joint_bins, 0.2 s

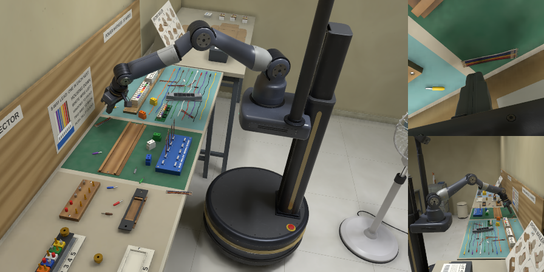R joints -24 72 39 -22 52 55, 733 229 56, 39 -15 -91, 35 94 -1, 0. Torso joints 516. Base. Camera 165 1489 922, 9 -80 -59, -98 -17 8

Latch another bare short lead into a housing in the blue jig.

131 137 121 132 119 110 0 128 128 128 128
